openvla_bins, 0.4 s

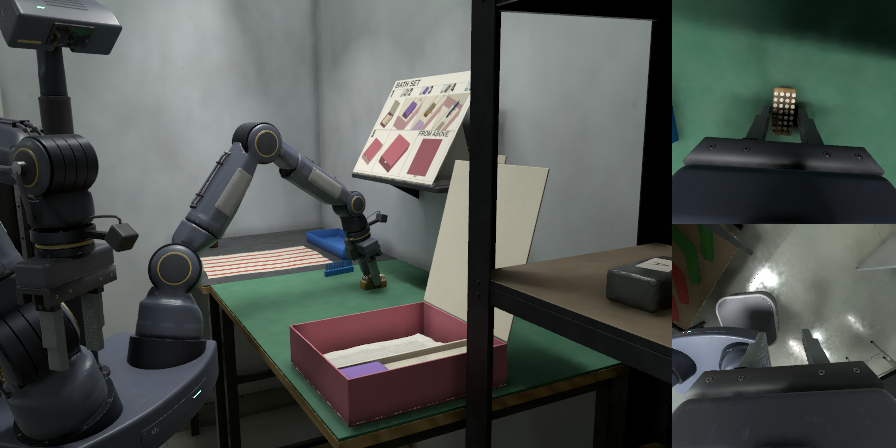R -313 152 696, 3 98 18, -29 18 -94, 51. L 100 149 1574, 30 90 31, 46 15 -87, 39. Base. Camera 1262, -3 -98 -18

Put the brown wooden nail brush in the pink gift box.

128 128 128 128 128 128 117 127 120 126 128 128 128 57 128 128 128
